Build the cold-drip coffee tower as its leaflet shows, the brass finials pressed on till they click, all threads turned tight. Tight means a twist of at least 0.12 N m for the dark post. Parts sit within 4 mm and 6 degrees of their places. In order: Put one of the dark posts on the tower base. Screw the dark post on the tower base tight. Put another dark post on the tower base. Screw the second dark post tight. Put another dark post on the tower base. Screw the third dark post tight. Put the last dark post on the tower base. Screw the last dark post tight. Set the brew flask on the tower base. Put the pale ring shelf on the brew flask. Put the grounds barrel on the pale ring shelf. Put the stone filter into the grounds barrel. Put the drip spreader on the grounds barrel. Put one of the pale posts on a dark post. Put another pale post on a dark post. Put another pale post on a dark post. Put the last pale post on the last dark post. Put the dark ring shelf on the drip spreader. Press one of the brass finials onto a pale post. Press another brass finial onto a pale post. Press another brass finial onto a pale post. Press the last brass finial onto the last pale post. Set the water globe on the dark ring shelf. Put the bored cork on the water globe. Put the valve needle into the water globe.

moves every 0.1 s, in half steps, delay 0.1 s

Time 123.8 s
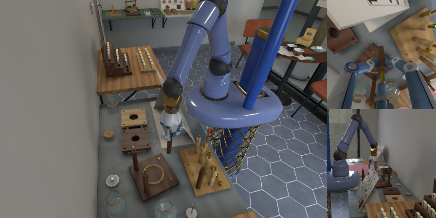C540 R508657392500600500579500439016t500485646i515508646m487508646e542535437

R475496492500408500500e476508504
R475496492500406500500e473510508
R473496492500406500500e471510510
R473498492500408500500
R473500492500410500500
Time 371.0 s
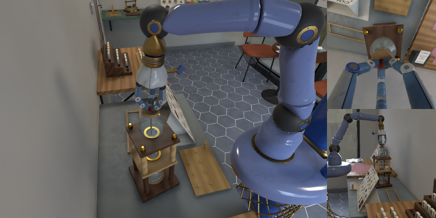C540 R491595368493600503490502401011t500485646i511506646m488506646e576532364

R500498502500498500500t500499500i501500500m499500500
R500496502t500499500i502501500m499501500
R502480500500502500500t500498499m498501500
R506464500t500501499i499499499m501499499
R532460502t500496500i504502500m496502500
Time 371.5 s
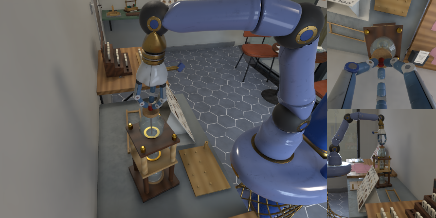C540 R491591368493600503490502401015t500483646i513507647m487507646e577532364

R563468505t500490500i510506500m491505500
R591478507t500484500i515509500m486509500
R603484507t500482500i517510500m483510500
R603488507t500482500i517510500m483510500
R595492505t500488500
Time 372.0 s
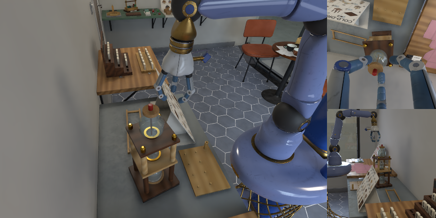C540 R514585369492600503490502401055t500463647i530517647m470517646e599525371

R575494505t500494500
R552496502i503502500m497502500
R526498500
hold
hold
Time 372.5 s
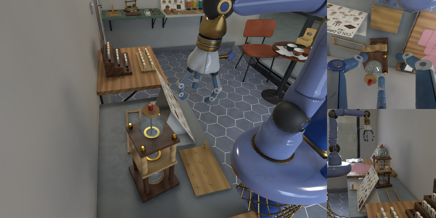C540 R526584370493600503490503401069t500457647i537521647m463521646e611524375

R500500502
R502500502498500500500
hold
hold
hold
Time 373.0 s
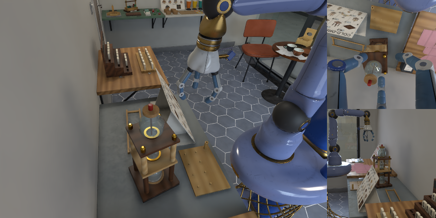C540 R526584370493600503490502401070t500457647i537521647m463521646e611524375

hold
hold
hold
hold
hold
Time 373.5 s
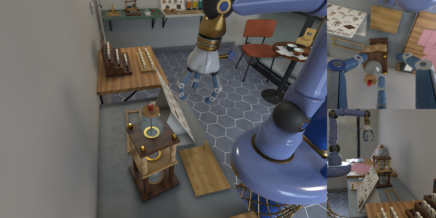C540 R526584370493600503490502401070t500457647i537521647m463521646e611524375

hold
hold
hold
hold
hold
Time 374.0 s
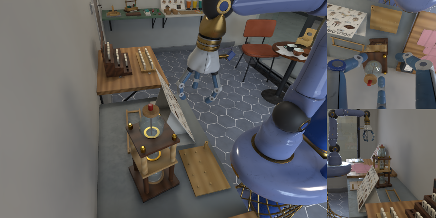C540 R526584370493600503490502401070t500457647i537521647m463521646e611524375

done
